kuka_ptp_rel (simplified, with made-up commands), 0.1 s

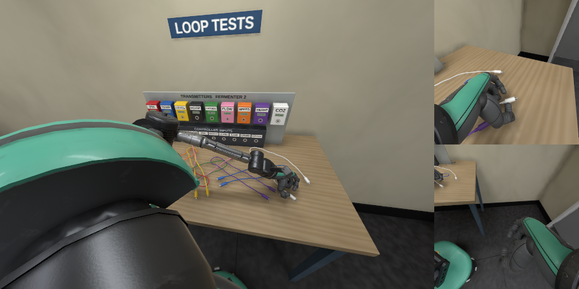R joints -14 48 43 108 84 -95 -4, 343 -434 178, -23 39 -89, 97 17 -17, 12, tips 17 28 106, 18 66 108, 6 43 74, -10 40 66, -21 39 60. L joints 62 62 -90 104 48 -21 69, 490 152 25, -3 -51 -86, -100 5 0, 12, tips 17 -28 106, 17 -66 108, 6 -44 74, -10 -41 66, -21 -39 59. Torso joints 293. Base. Head 52 37. Camera 87 68 559, 45 63 -64, 78 -62 -6

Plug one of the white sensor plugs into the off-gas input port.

R: GRIP(12.1)
L: GRIP(10.6)
L: SET_thumb({thumb_x 0.1, thumb_y -2.2, thumb_z 0.0})
L: SET_index({index_x 0.1, index_y 1.3, index_z 0.8})
